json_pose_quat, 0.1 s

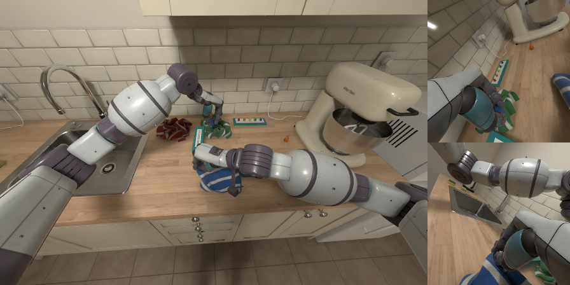R 536 25 980, 26 35 -90, 56 71 44, 0, tips 21 46 154, 31 61 155, 6 56 152. L 750 -48 1037, 1 1 -100, -58 81 0, 11, tips 22 -41 153, 31 -72 155, 5 -73 155. Base. Head -5 45. Camera 195 -7 1449, 70 -6 -71, -9 -100 0
{"right": {"position": [0.536, 0.025, 0.980], "rotation": [0.069, 0.319, 0.921, 0.213], "gripper": 0.000, "thumb": [0.021, 0.046, 0.154], "index": [0.031, 0.061, 0.155], "middle": [0.006, 0.056, 0.152]}, "left": {"position": [0.750, -0.048, 1.037], "rotation": [0.006, -0.307, 0.952, 0.003], "gripper": 0.011, "thumb": [0.022, -0.041, 0.153], "index": [0.031, -0.072, 0.155], "middle": [0.005, -0.073, 0.155]}, "base": [0.000, 0.000, 0.000], "head": [-0.086, 0.785]}

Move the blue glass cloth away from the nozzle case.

{"right": {"position": [0.535, 0.040, 0.968], "rotation": [0.067, 0.317, 0.922, 0.210], "thumb": [0.025, 0.077, 0.141], "index": [0.028, 0.041, 0.145], "middle": [0.007, 0.051, 0.150]}, "left": {"gripper": 0.000, "thumb": [0.024, -0.054, 0.149], "index": [0.029, -0.064, 0.153], "middle": [0.006, -0.071, 0.154]}}
